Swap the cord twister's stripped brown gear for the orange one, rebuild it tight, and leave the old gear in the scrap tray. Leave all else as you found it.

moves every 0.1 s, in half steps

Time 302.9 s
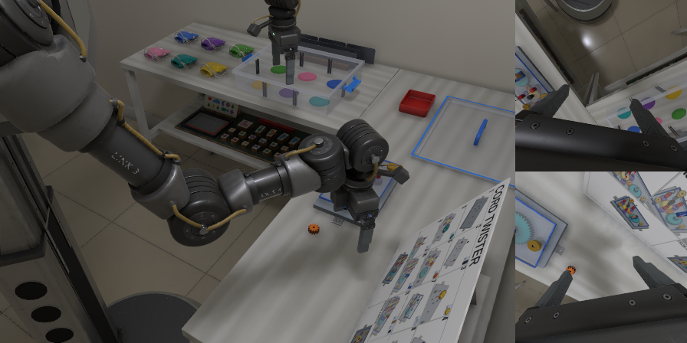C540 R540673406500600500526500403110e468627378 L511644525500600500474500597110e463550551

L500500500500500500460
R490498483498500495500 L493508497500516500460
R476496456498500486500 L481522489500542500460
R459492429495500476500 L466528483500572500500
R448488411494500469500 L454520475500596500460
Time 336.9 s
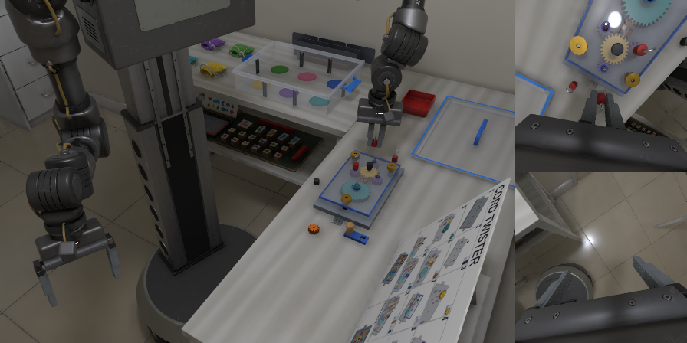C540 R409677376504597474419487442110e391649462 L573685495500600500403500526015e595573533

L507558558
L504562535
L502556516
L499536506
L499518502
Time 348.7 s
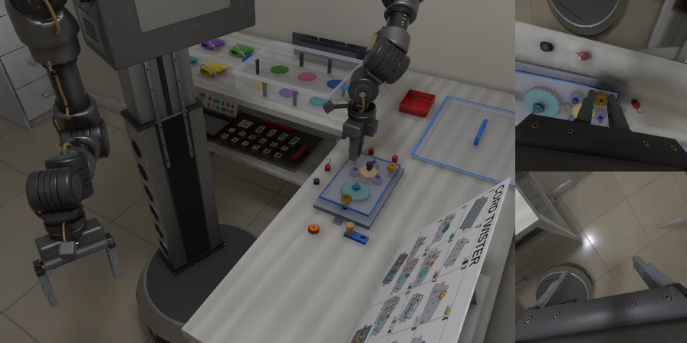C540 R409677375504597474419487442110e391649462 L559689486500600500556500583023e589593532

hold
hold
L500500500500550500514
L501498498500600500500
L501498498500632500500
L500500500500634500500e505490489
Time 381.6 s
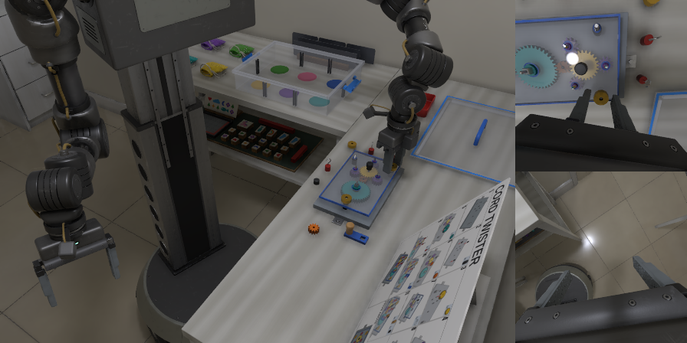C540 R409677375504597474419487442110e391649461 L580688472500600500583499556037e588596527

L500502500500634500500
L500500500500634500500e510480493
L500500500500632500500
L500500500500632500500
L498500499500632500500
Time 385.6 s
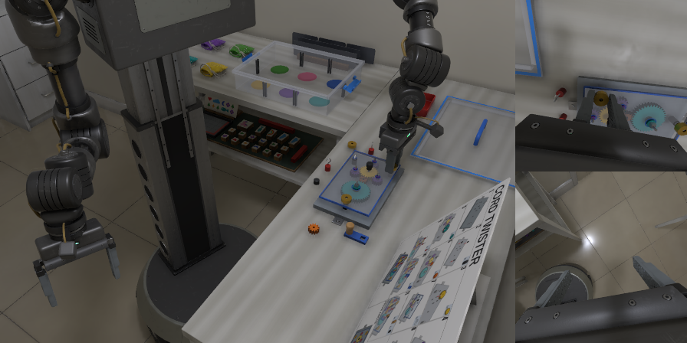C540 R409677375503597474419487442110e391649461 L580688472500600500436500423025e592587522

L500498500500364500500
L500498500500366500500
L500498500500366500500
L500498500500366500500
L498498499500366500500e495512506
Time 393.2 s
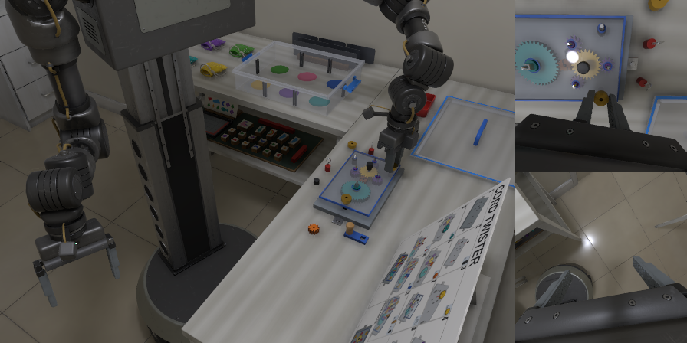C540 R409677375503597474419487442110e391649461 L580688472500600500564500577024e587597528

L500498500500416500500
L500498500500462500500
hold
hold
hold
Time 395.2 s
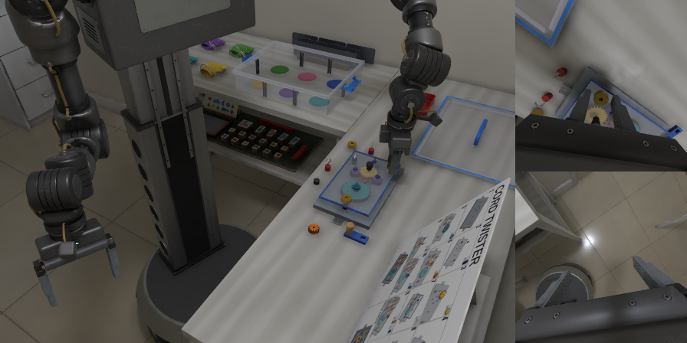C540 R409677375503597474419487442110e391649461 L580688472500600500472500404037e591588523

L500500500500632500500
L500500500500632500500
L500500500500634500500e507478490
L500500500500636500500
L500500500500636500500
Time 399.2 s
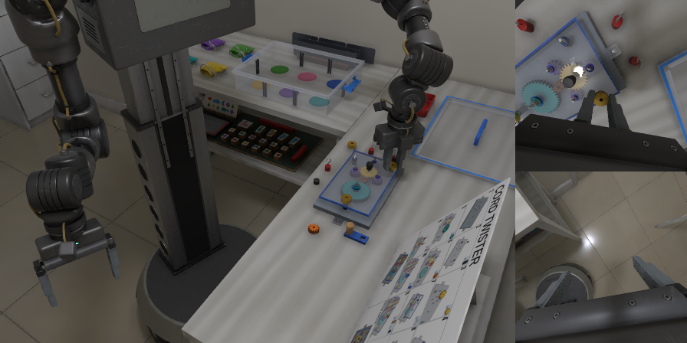C540 R409677375504597474419487442110e391649461 L580688472500600500595500531023e589595527

L500498500500366500500
L500498500500366500500
L500498500500374500500
L500498500500416500500
hold
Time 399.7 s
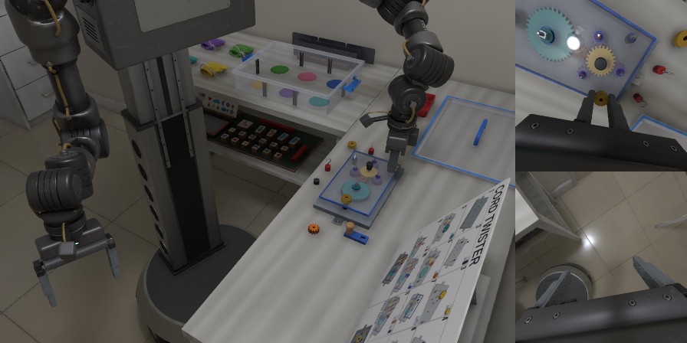C540 R409677375503597474419487442110e391649461 L580688472500600500535500594023e587599528

hold
hold
L500498500500550500514e507488494
L500498500500598500500
L500498500500630500500
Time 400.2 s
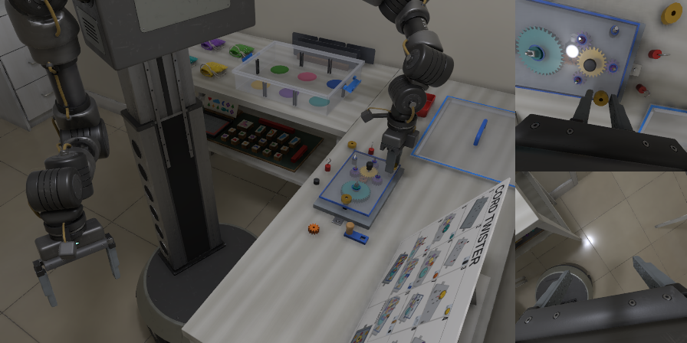C540 R409677375504597474419487442110e391649461 L580688472500600500566500575036e588597528

L500498500500632500500
L498500499500636500500
L500500500500634500500e509482491
L500500500500634500500
L500500500500634500500
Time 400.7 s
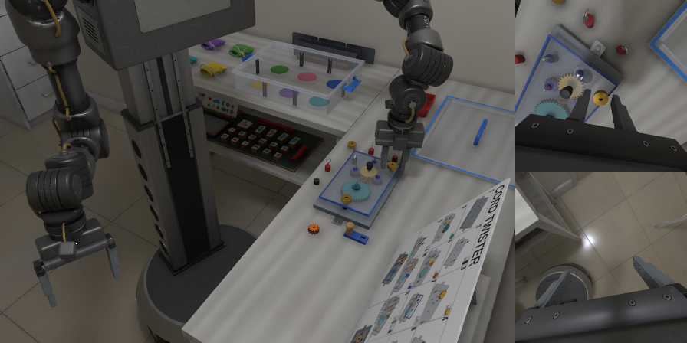C540 R409677375504597474419487442110e391649461 L580688472500600500596500473037e589593526

L497500501500634500500
L500500500500636500500
L500500500500634500500e508480492
L500500500500632500500
L499500502500634500500
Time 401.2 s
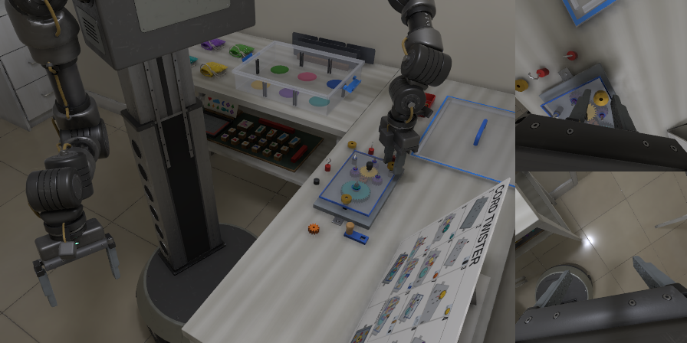C540 R409677375503597474419487442110e391649461 L580688472500600500517500401037e591590524

L500500500500634500500
L500498500498632499500
L500500500498634499500
L500500500500634500500e507480490
L500500500500626500463
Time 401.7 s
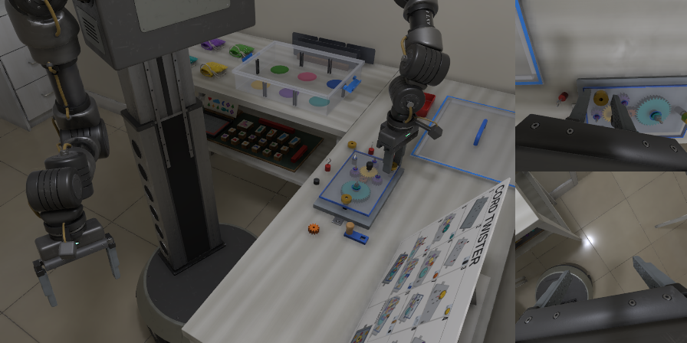C540 R409677376503597474419487442110e391649461 L580688472500600500419500442037e592586523

L500500500500584500500
L500500500
L500498500500508500500
L500498500500492500500
L500498500500450500500
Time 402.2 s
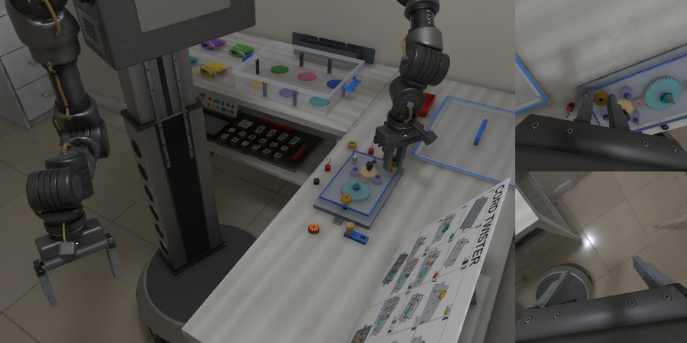C540 R409677375503597474419487442110e391649461 L580688472500600500408500461024e592585522

L500498500500404500500
L500498500500374500500
L500498500500366500500e497512507
L500496500500366500500
L500496500500366500500
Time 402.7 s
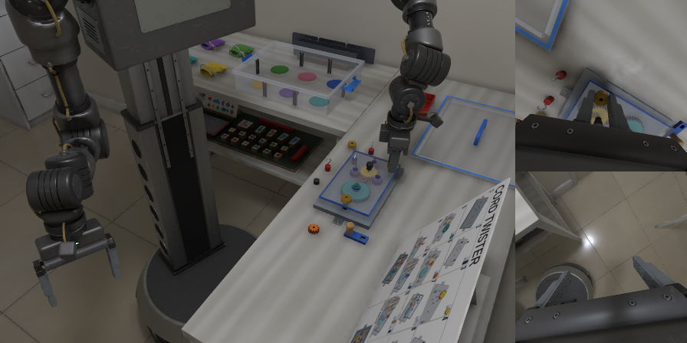C540 R409677375503597474419487442110e391650461 L580688472500600500487500401024e591588523

L500496500500366500500
L500496500500366500500
L500496500500366500500
L500496500500366500500e496510505
L500494500500366500500
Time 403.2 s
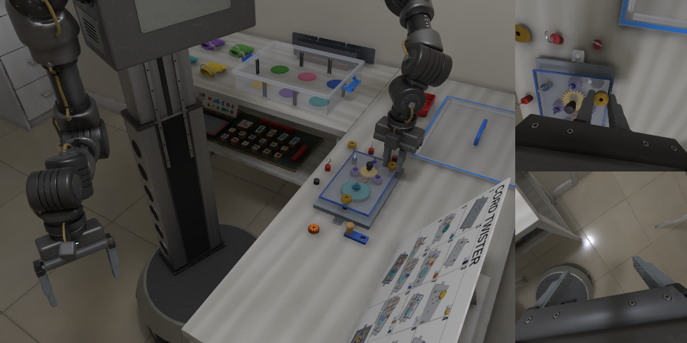C540 R409677375503597474419487442110e391650461 L580688472500600500584500445024e590592526

L500494500500366500500
L500494500500366500500
L500494500500366500500
L500494500500366500500
L497496501500366500500e494510504
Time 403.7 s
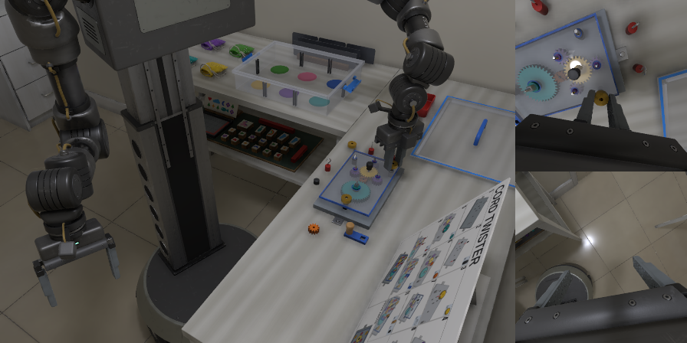C540 R409677375504597474419487442110e391649461 L580687472500600500585500552023e588596527

L497500501500368500500
L498500499500376500500
L500500500500416500500
L500498500500462500500
hold
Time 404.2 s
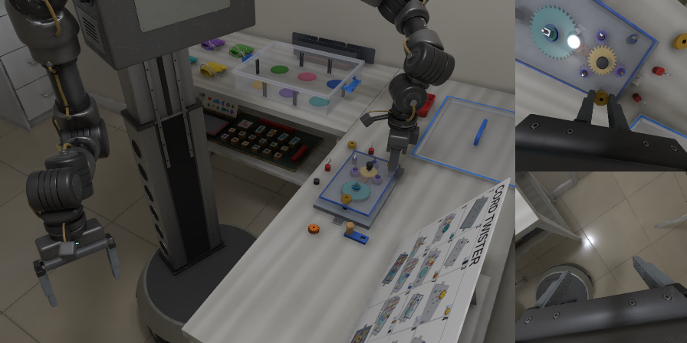C540 R409677375504597474419487442110e391649462 L580687472500600500531500595023e587598528

hold
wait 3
L498502499
hold
hold
hold
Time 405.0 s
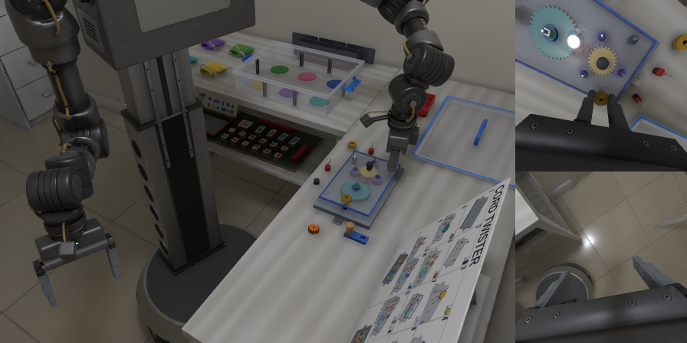C540 R409677375503597474419487442110e391649461 L580687472500600500531500595023e587598528

L501480507500518500500e511480505
L502464516500538500500e519458511
L506464531500570500500e520452524
L507478543500594500500
L508490550502610501500
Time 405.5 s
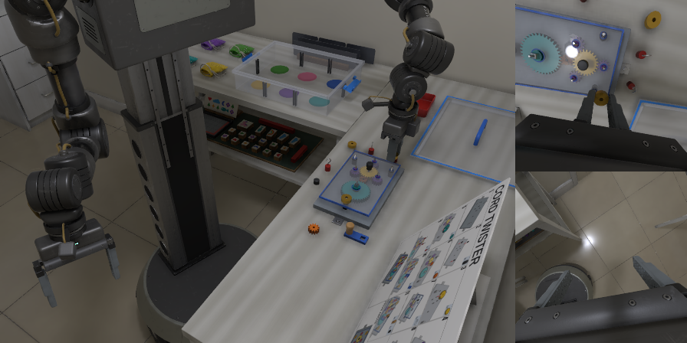C540 R409677375504597474419488442110e391649461 L581682477500600500566500575023e590591532

L508494550502616501500
L509498548500616500500
L510500551500618500500
L510504551500616500500
L508506550500616500500
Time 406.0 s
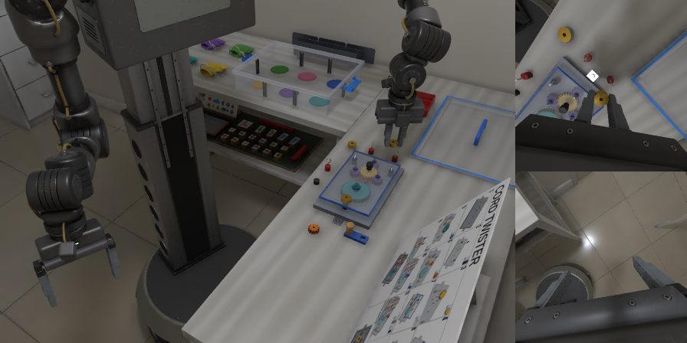C540 R409677375504597474419487442110e391649462 L584681488500600500600500497023e591586543

L508508550500618500500
L509510548500616500500
L511514549500618500500
L508522550500618500500
L509532548500614500500
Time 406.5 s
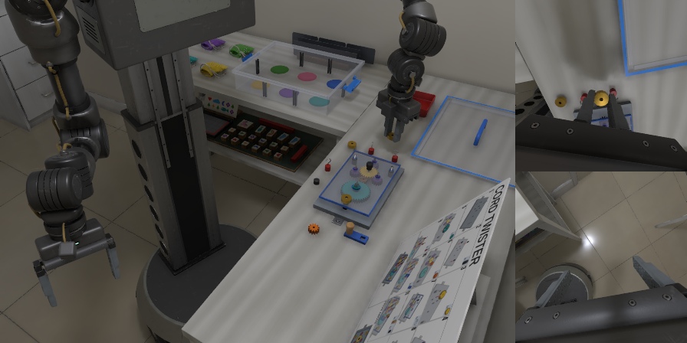C540 R409677375504597474419487442110e391649461 L586685501500600500544500410023e590582552

L509544543500604500500
L505556528500570500500
L502560514500534500500
L501546503498510499500
L500522500
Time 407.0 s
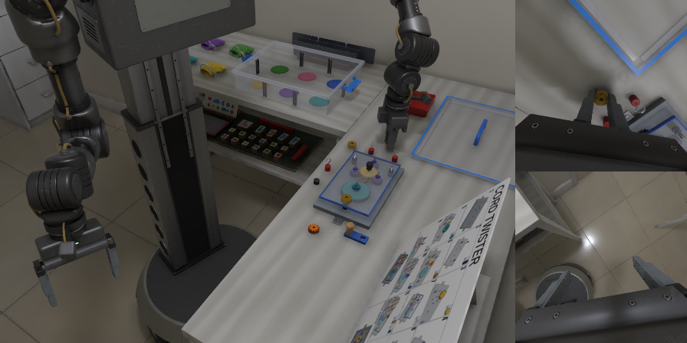C540 R409677376504597474419487442110e391649461 L588696507500600500495500400023e588586553

hold
hold
hold
L500500500
hold
L500500500502502501514
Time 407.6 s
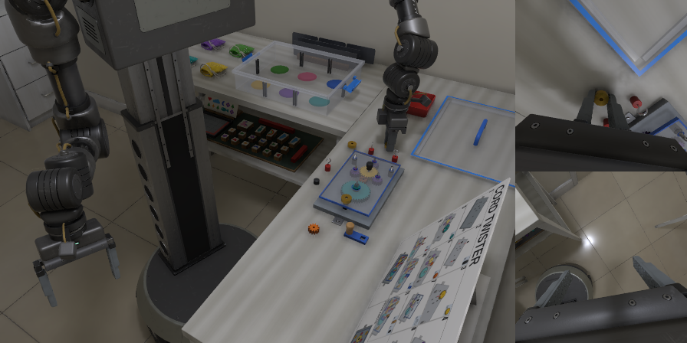C540 R409677375504597474419487442110e391649461 L588697507500600499495500400023e588586553

hold
L500500500500500500500
hold
L500484500
L500454500e508468512
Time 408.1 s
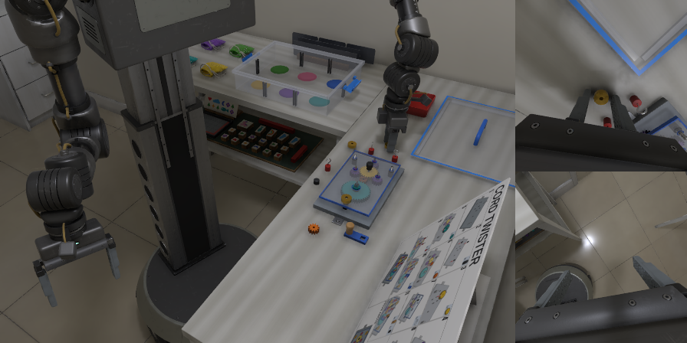C540 R409677375503597474419487442110e391649462 L588696507500600500494500400037e588586553

L491430485500518500500
L475426463500552500500
L461440439500586500500
L454458422500608500500
L450474416502616501500
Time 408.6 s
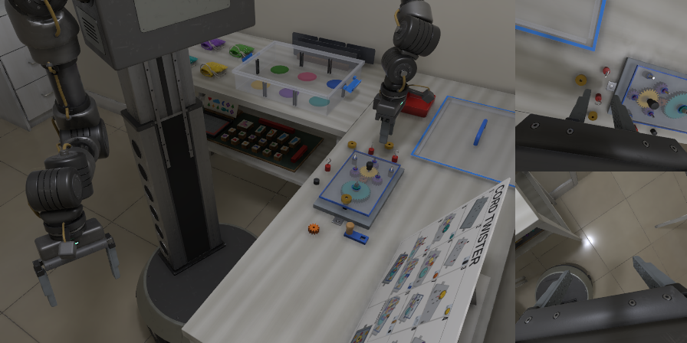C540 R409677375503597474419487442110e391649461 L580681495500600499439500420037e591581549

L448484415500618500500
L447488417500618500500e510512408
L447492417500620500500
L447494417500620500500
L447498417500618500500
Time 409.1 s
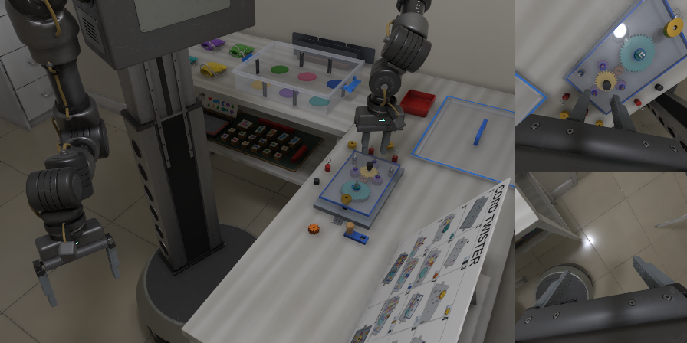C540 R409677375503597474419487442110e391649461 L567679475500600500400500508037e592585527

L447500417500618500500
L448500415500620500500
L447502417500620500500
L447506417500618500500
L449510418500618500500
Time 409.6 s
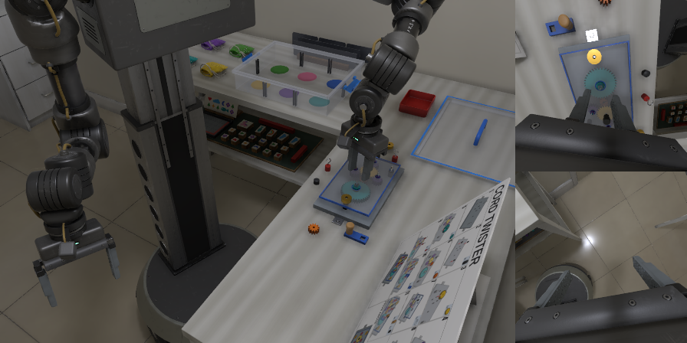C540 R409677375503597474419487442110e391649461 L553680455500600500453500589037e588588503

L451516419500616500500e465500401
L458528433500596500500
L471544457500564500500
L486544478500534500500
L494528493
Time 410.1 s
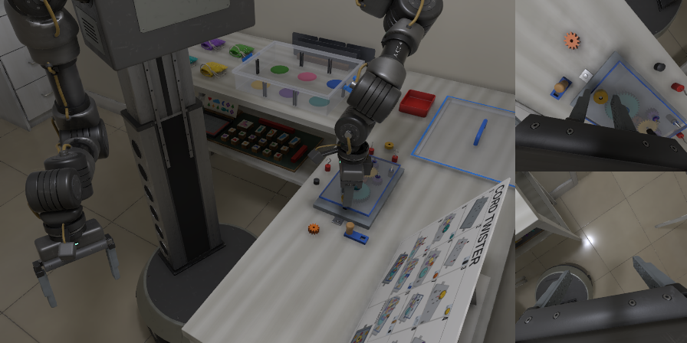C540 R409678375504597474419488442110e391649461 L546688443500600501512499599037e580591486

L498512499498504499463
hold
L500500500
hold
hold
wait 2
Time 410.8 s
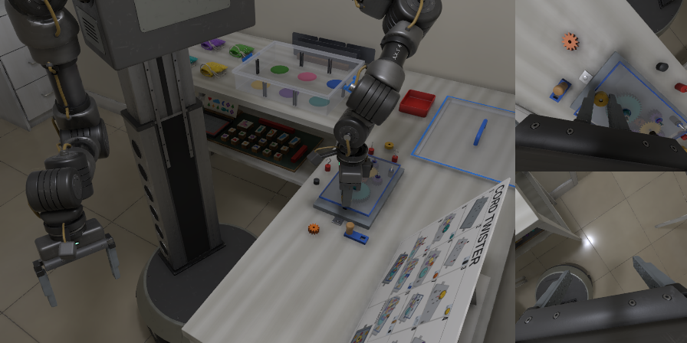C540 R409677375504597474419487442110e391649461 L546689443500600500513500599023e579592486

hold
L500500500500450500500
L500500500500402500500
L500500500500372500500
L500500500499372502500
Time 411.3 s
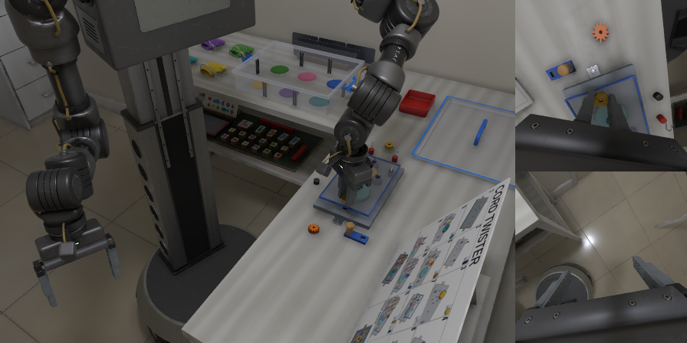C540 R409677375503597474419487442110e391649461 L546689443500600500453500588023e578595487

L500500500500372500500e501506507
L500500500500368500500
L499500502500368500500e503496499
L499500502500370500500
L499498502500370500500e500498500
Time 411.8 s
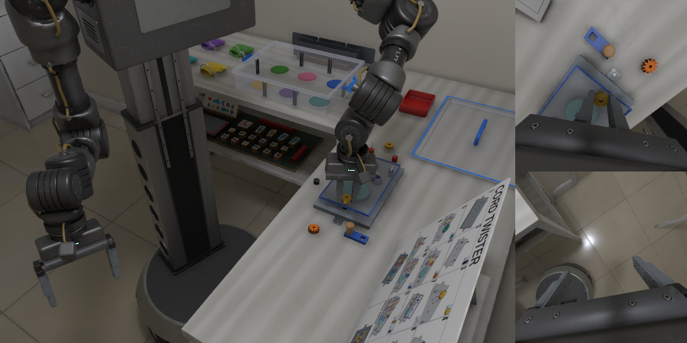C540 R409677375503597474419487442110e391649461 L546689443500600500400500499023e579596488

L499498502500370500500e500498500
L499498502500370500500e502494496
L499498502500368500500e501498498
L497498501500370500500e500502500
L497498501500372500500e501496498
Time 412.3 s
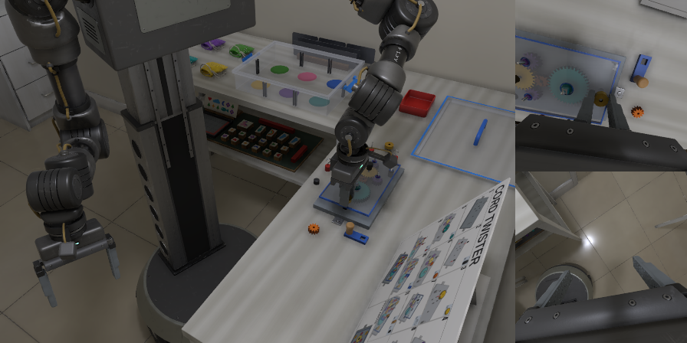C540 R409677375503597474419487442110e391649461 L546689443500600500455500411023e579596488

L497498501500370500500
L497498501500370500500e501496498
L497498501500370500500
L497498501500372500500e502494496
L498498499500370500500e500500500
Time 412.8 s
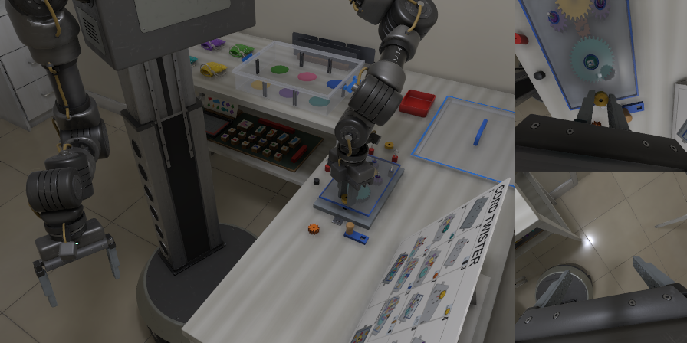C540 R409677375503597474419487442110e391649461 L546689443500600500558500418023e578596488

L498498499500370500500e502492495
L498498499498370499500e500498500
L498498499498370499500e501496498
L498498499498370499500e501500503
L498498499500370500500
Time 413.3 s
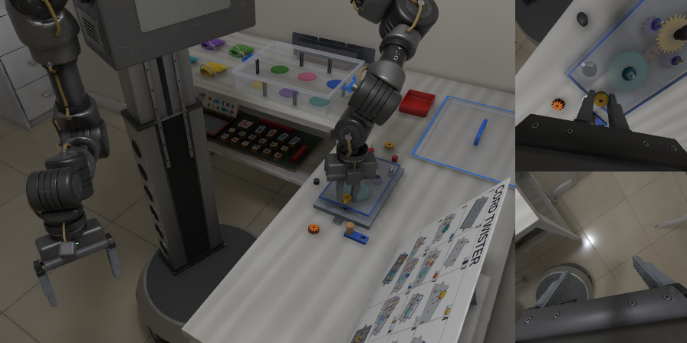C540 R409677375503597474419487442110e391649461 L546689443500600500599500513023e578596488

L498498499500370500500
L498498499500378500500e495518511
L501498498500418500500
L501498498500464500500
hold
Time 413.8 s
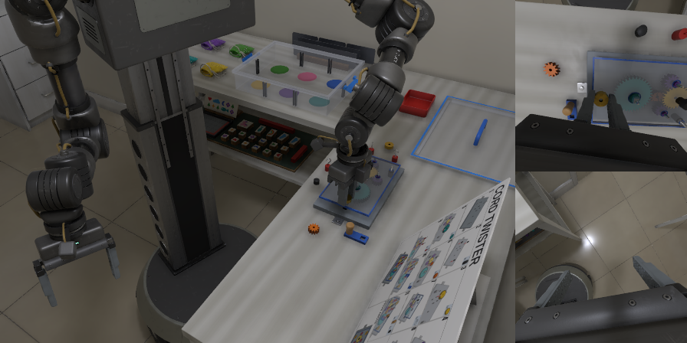C540 R409677375504597474419487442110e391649461 L546689443500600501568500573023e578599490

hold
L500498500500550500514
L500498500500600500500
L501498498500632500500
L501498498500634500500e508472486
